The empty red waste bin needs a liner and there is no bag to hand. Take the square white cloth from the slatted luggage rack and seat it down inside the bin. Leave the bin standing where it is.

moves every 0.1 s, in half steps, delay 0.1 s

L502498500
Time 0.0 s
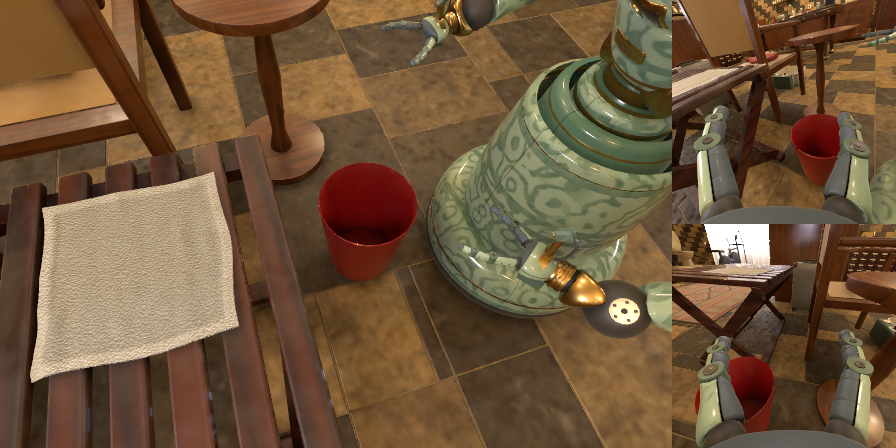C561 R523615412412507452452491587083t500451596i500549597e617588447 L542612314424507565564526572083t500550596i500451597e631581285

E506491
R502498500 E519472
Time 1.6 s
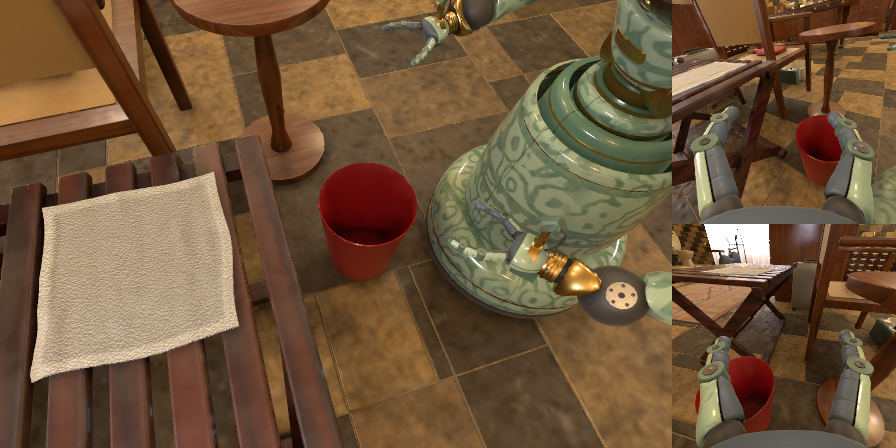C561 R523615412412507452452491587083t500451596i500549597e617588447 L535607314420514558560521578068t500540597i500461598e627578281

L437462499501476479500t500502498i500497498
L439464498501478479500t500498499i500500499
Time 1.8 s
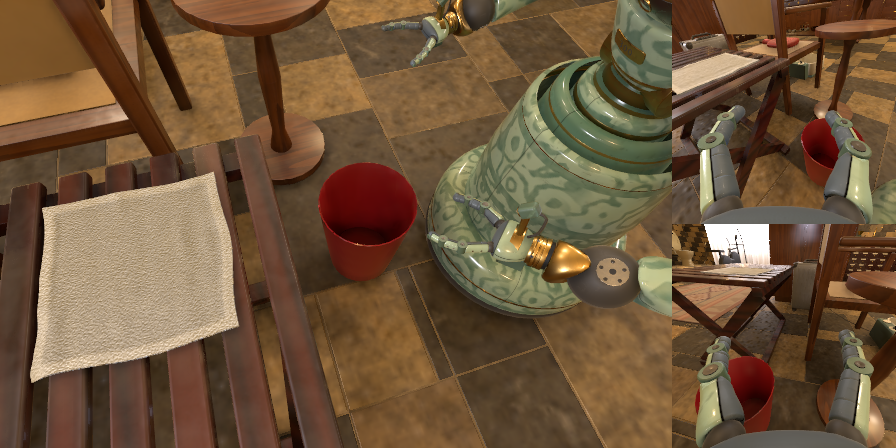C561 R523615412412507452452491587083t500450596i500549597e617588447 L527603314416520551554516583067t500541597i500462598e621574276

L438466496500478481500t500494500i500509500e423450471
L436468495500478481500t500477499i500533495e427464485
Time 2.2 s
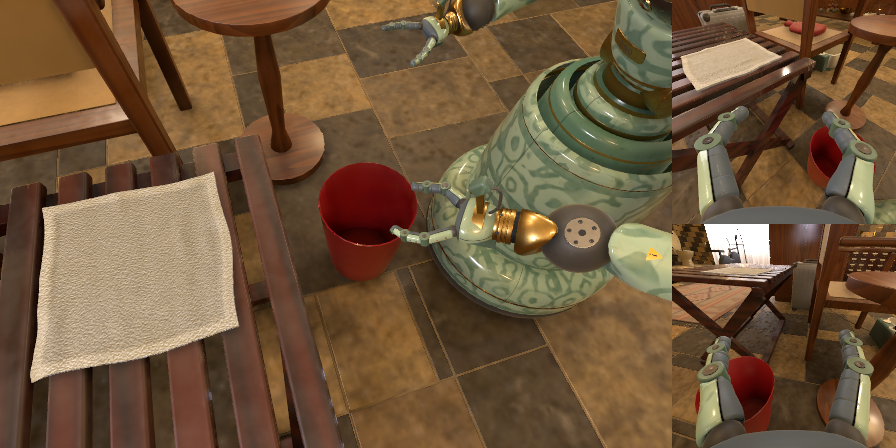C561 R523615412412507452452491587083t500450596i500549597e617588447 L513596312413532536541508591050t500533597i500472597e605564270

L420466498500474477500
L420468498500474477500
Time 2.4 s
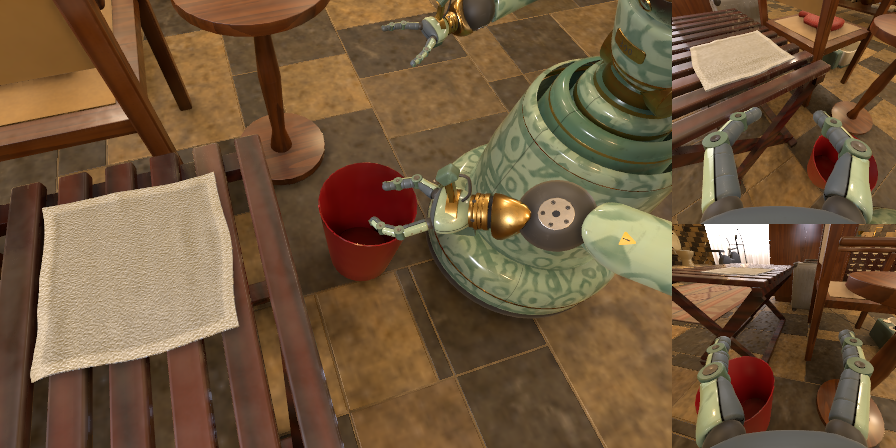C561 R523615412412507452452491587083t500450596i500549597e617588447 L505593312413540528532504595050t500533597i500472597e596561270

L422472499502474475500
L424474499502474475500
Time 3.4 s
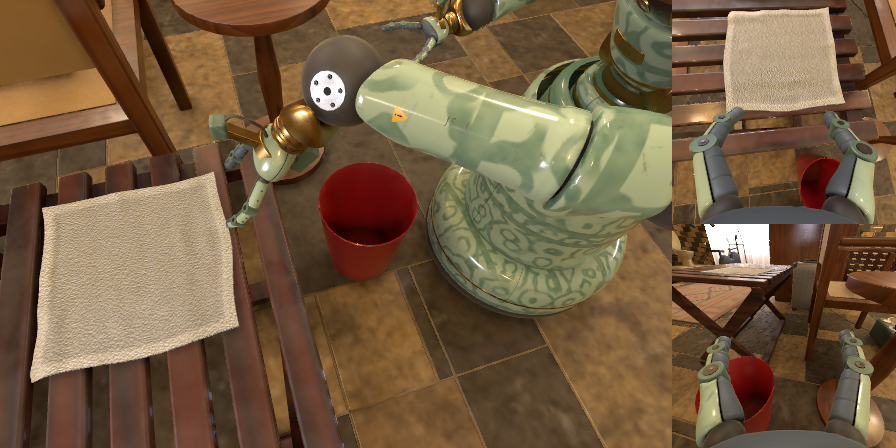C561 R523615412412507452452491587083t500450596i500549597e617588447 L464584310435575490483499599063t500538597i500463596e552549294

L486498497500492494500
hold
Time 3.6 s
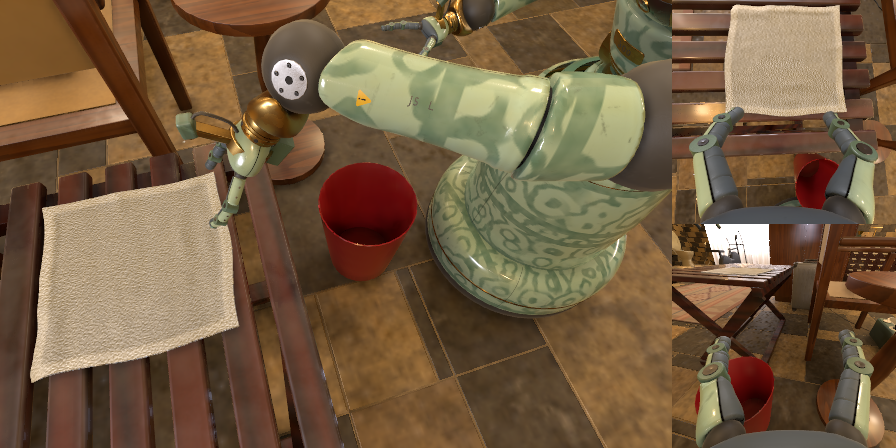C561 R523615412412507452452491587083t500450596i500549597e617588447 L461584310440579487478500597063t500538597i500463596e548548301

hold
hold
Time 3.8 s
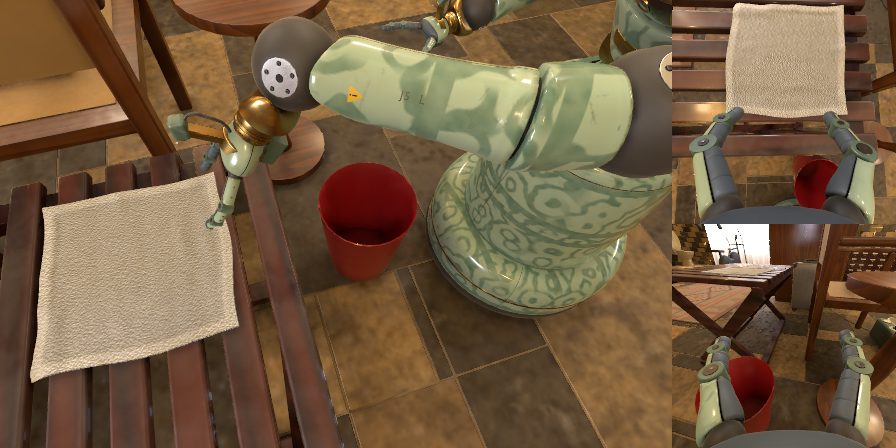C561 R523615412412507452452491587083t500450596i500549597e617588447 L460584310441580486477500597063t500538597i500463596e547548303

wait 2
L504496499
hold
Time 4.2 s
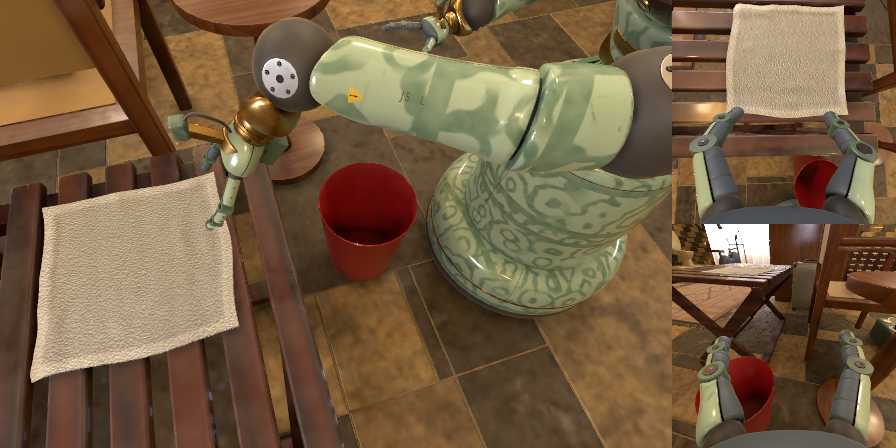C561 R523615412412507452452491587083t500450596i500549597e617588447 L460584310441579486476500597063t500538597i500463596e547548302

hold
hold
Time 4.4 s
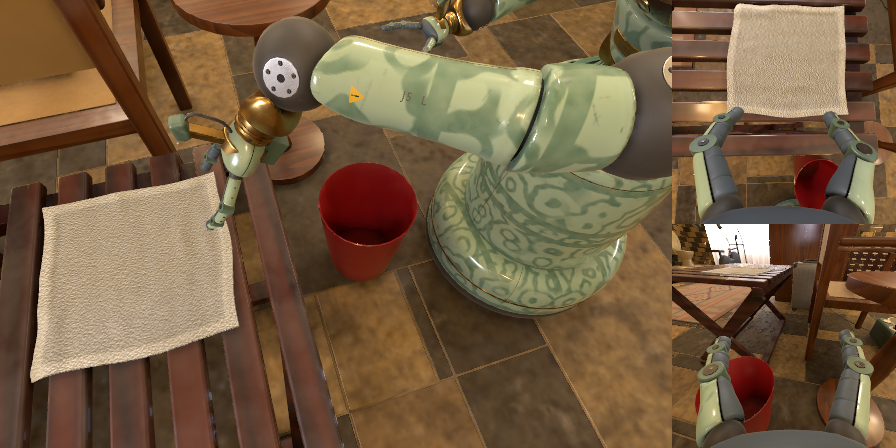C561 R523615412412507452452491587083t500451596i500549597e617588447 L460584310441579485476500597063t500538597i500463596e547548302

R500498500 L504502501
R500496500e499504504 L504510501e498532506
Re499510508 L502518501e497556508
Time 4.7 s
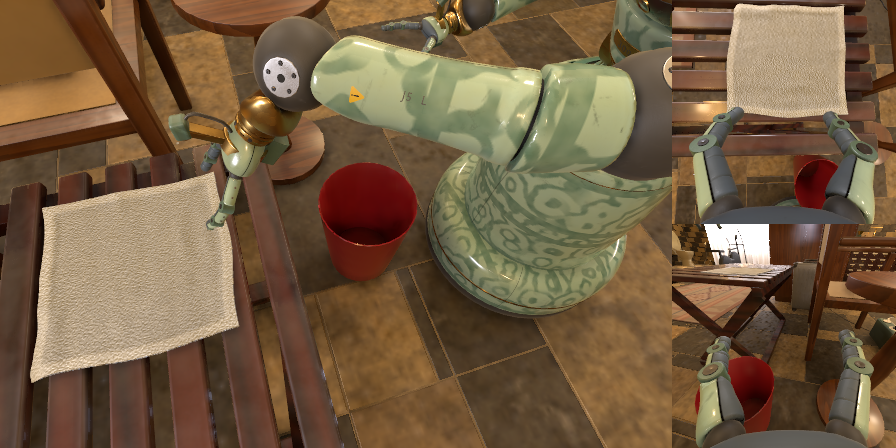C561 R523615412412507452452491587083t500450596i500549597e617588447 L460584310441579486476500597063t500538597i500463596e548548302

Re501512511 L503526499e496564507
R502496501e500514513 L503530499e496566507
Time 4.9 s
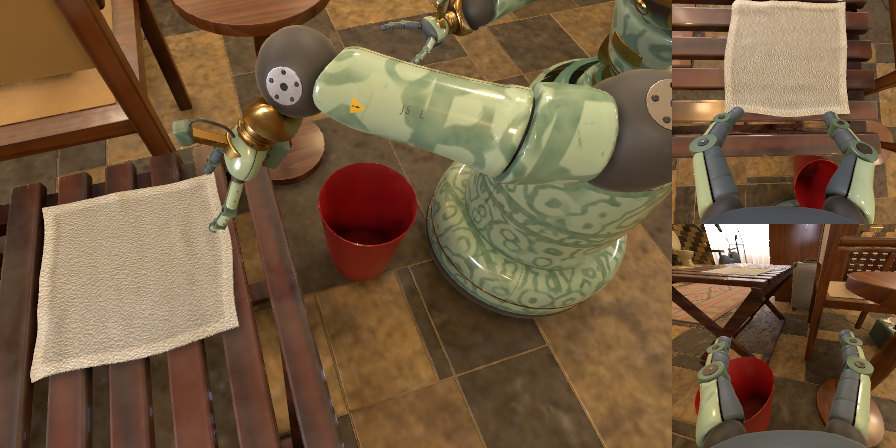C561 R523615412412507452452491587083t500450596i500549597e617589448 L460586310441580486477500597063t500538597i500463596e548554303

Re500516513 L502534501e496568507
Re500518513 L502536501e493570508
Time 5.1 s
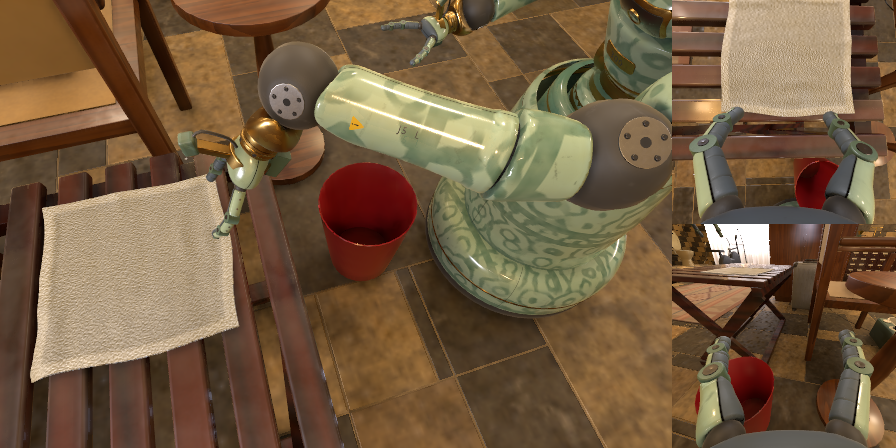C561 R523615412412507452452491587083t500450596i500549597e618590449 L460590310441580486476500597063t500538597i500463596e547561303

Re499518515 L502532501500500500500e492568510
R502498501e498516512 L502528501e494564513
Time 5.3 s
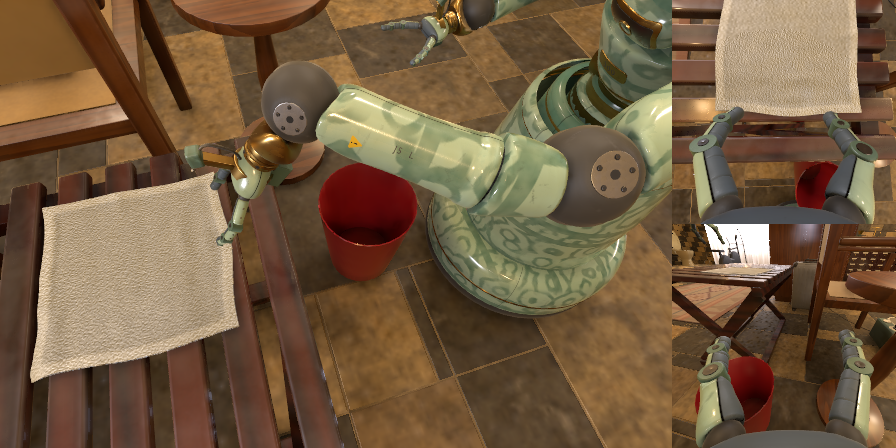C561 R523615412412507452452491587083t500450596i500549597e618592450 L460594310441580486476500597063t500538597i500463596e547569303

R502500501e497514509 L503524499e495556515
Re497510508 L502516501e496546518
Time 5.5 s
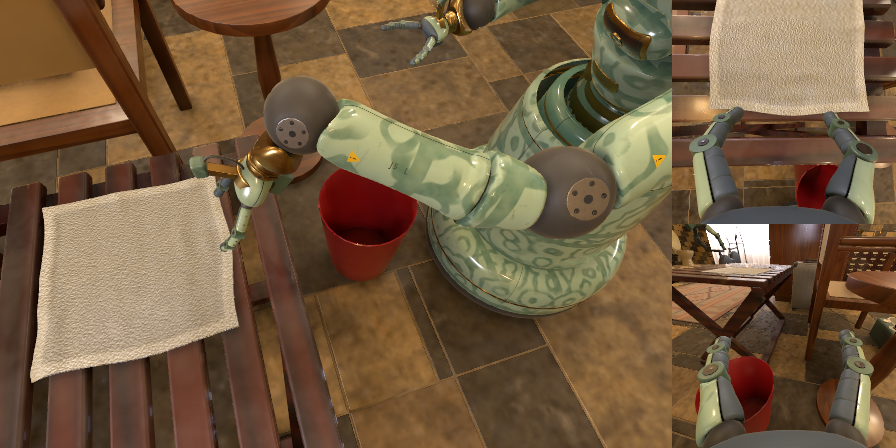C561 R523615412412508452452491587083t500450596i500549597e618593452 L460598310441580486476500597063t500538597i500463596e546576304

L502508501e495532520
Le497520522
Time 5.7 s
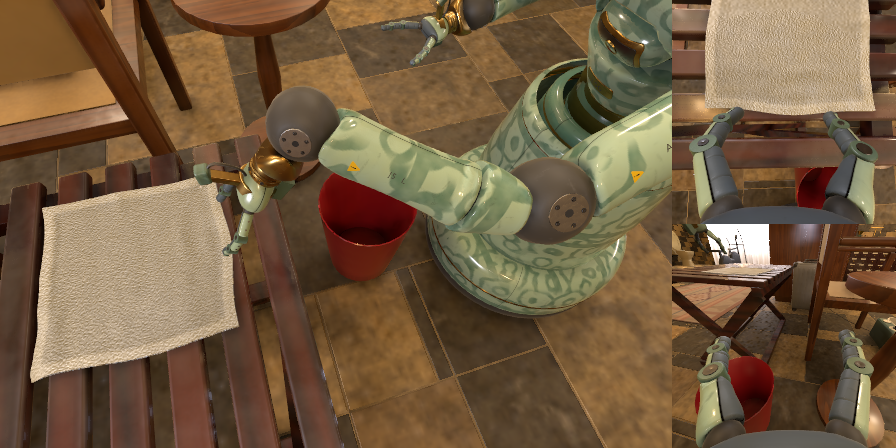C561 R523615412412507452452491587083t500450596i500549597e618594452 L460600310441580486476500597063t500538597i500463596e546582306

hold
hold
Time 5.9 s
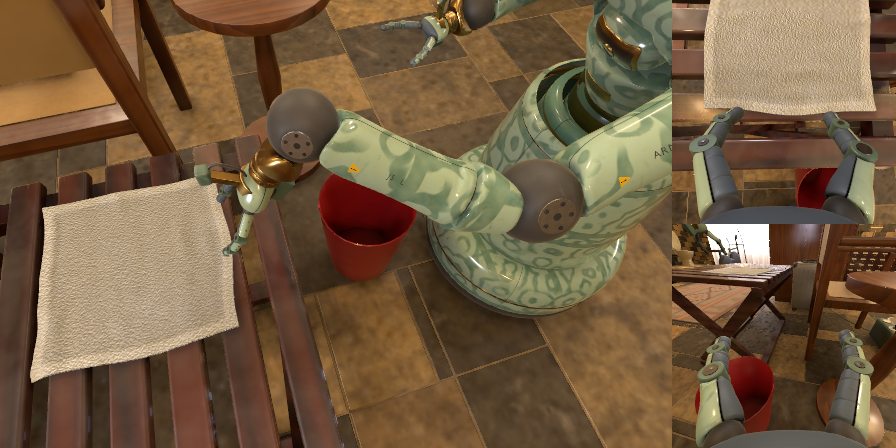C561 R523615412412507452452491587083t500450596i500549597e618594453 L460600310441580486476500597063t500538597i500463596e546584308

L503500499
hold
L500502500
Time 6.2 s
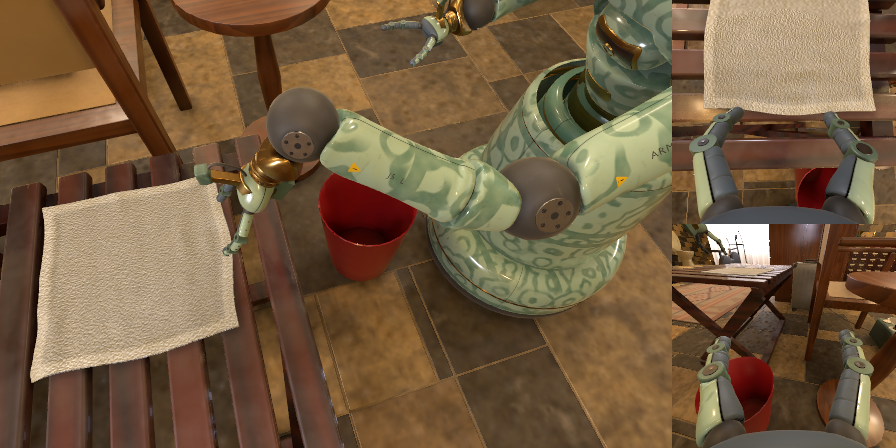C561 R523615412412507452452491587083t500450596i500549597e618594453 L460600310441580486476500597063t500538597i500463596e546584309

L489518502499498502500
L475534504501496503500
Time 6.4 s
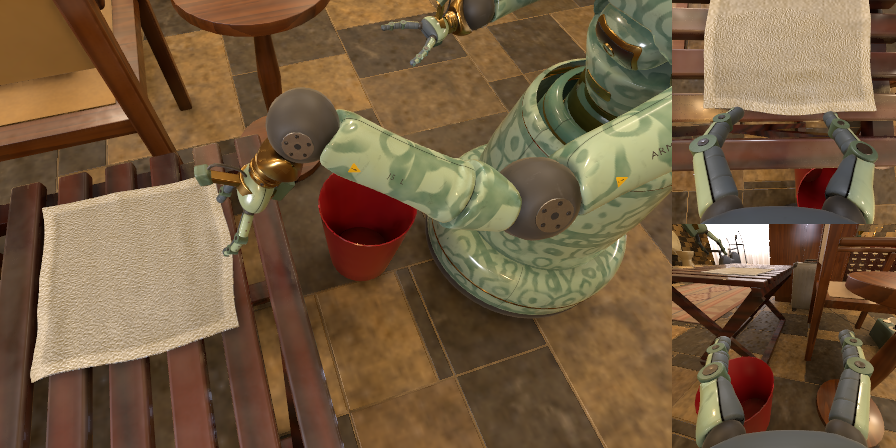C561 R523615412412507452452491587083t500450596i500549597e618594453 L460601310441580486476500597063t500538597i500463596e546584309

L473552505502496501500
L477558505500496500500
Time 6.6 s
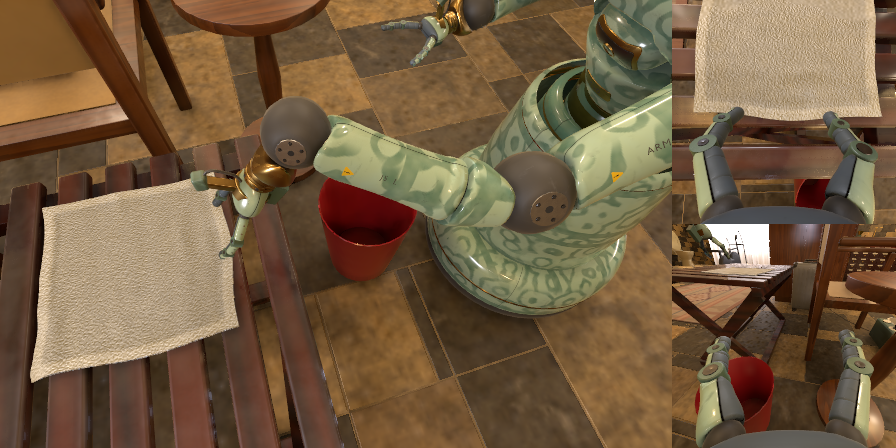C561 R523615412412507452452491587083t500450596i500549597e618594453 L457604310441579485475500597063t500538597i500463596e544584311

L487548502
L496532501
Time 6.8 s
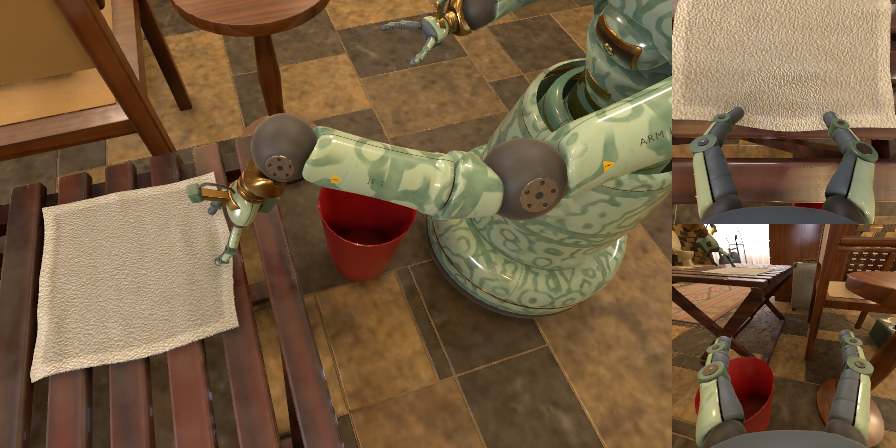C561 R523615412412507452452491587083t500450596i500549597e618594453 L454611311441579484474500596063t500538597i500463596e543583315

L500522500
L503514499
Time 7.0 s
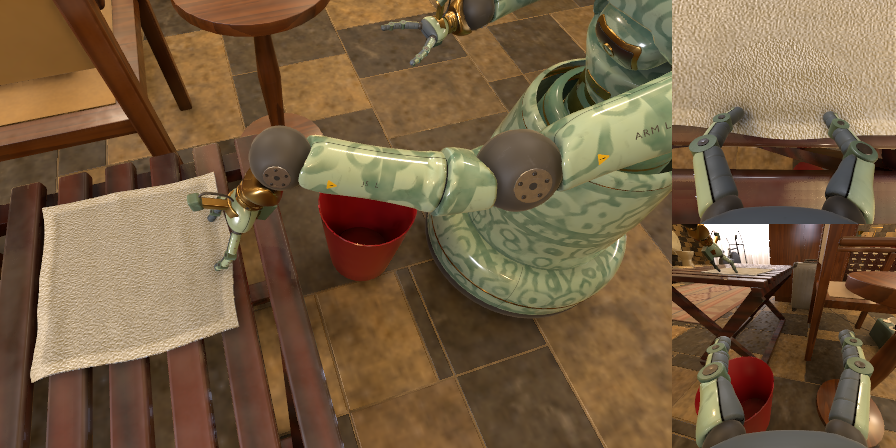C561 R523615412412507452452491587083t500450596i500549597e618594453 L453615311441579484473500596063t500538597i500463596e542582316

L504510499
Li500500501
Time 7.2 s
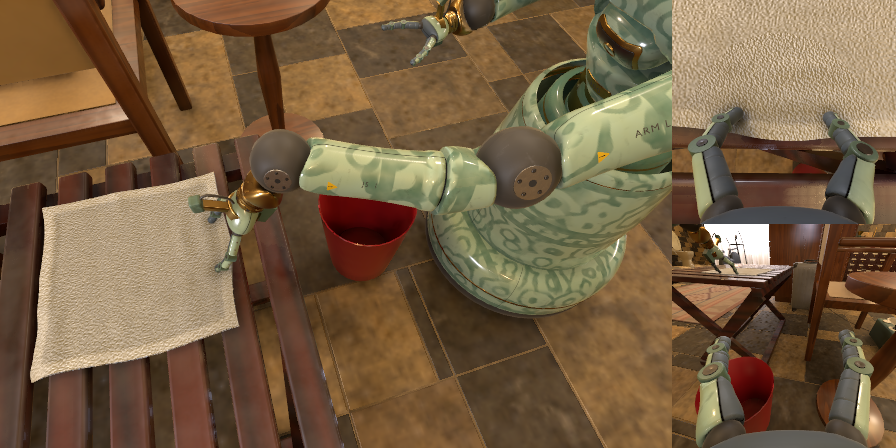C561 R523615412412507452452491587083t500450596i500549597e618594453 L453616311441579484473500596064t500537596i500463596e542582317

hold
hold
Lt500495500i500507501
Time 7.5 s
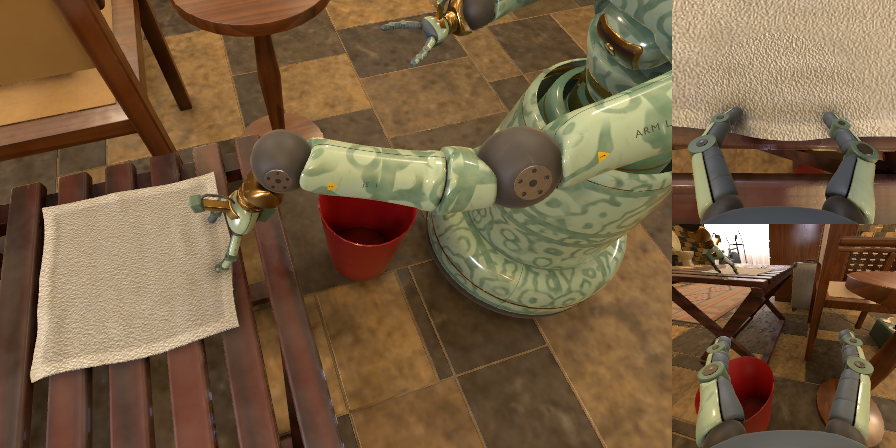C561 R523615412412507452452491587083t500450596i500549597e618594453 L453616311441579484473500596064t500537596i500462596e542582317

Lt500496500
hold
Lt500496500
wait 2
Lt500490501i500518500
Lt500473496i500541490
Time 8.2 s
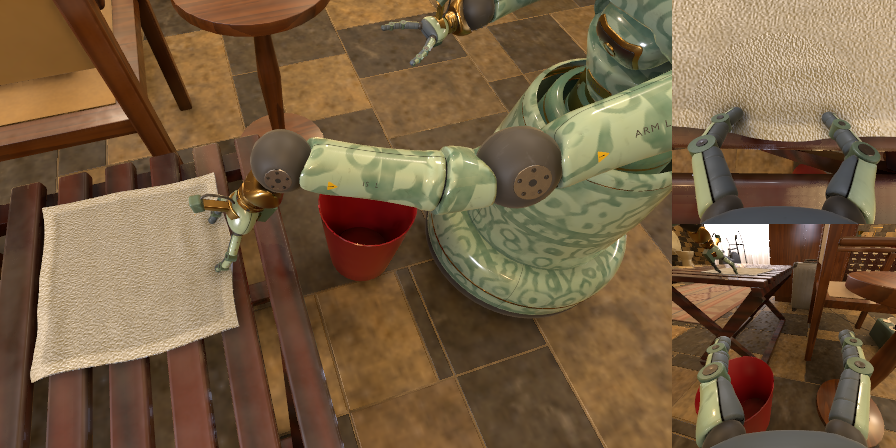C561 R523615412412507452452491587083t500450596i500549597e618594453 L453616311441579483473500596063t500536596i500462596e542582317

Lt500459487i500555472
Lt500461481i500549465
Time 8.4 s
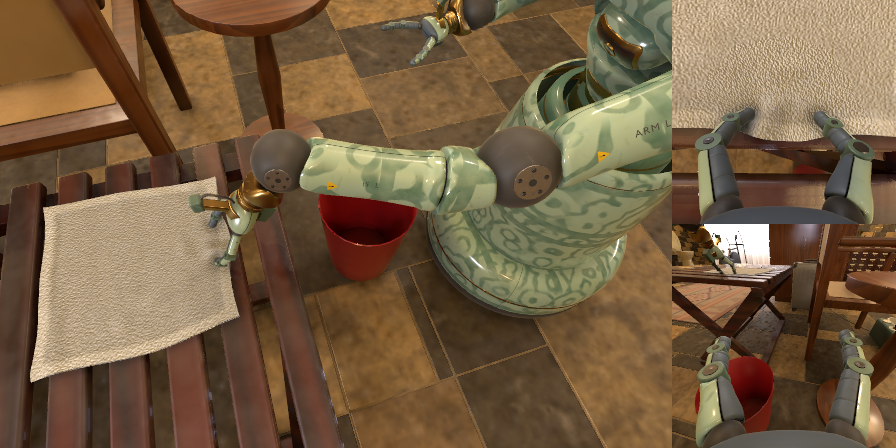C561 R523615412412507452452491587083t500450596i500549597e618594453 L453616311441579484473500596029t500523595i500482595e542582317

Lt500470480i500531472
L505504498500500500500t500472481i500528476
